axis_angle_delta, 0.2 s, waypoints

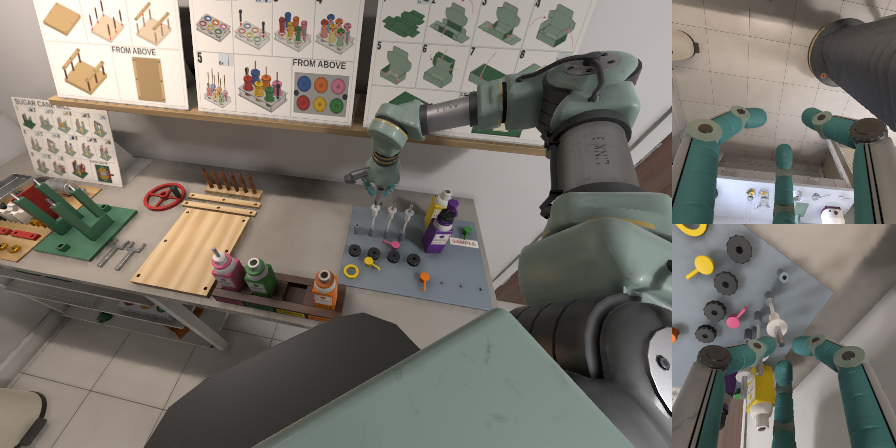R 512 -364 198, 17 -12 -98, 81 -55 21, 20, tips 0 -18 147, 15 9 147, -15 9 147. L 269 425 584, 0 0 -100, 5 -100 0, 40, tips 0 28 146, 24 -14 146, -24 -14 146. Head -25 50. Camera 94 -33 691, 58 -28 -77, -43 -90 0

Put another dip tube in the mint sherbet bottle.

right position: 0.0 0.0 -0.2; rotation: -0.63 0.78 -0.08 0.2; gripper: 1.9; thumb: 0.0 0.0 0.0; index: -0.1 0.0 0.0; middle: 0.0 0.0 0.0
left position: 0.0 0.0 0.0; rotation: -0.12 -0.05 0.99 0.2; gripper: 4.0; thumb: 0.0 0.0 0.0; index: 0.0 0.0 0.0; middle: 0.0 0.0 0.0
head: 0.7 0.0
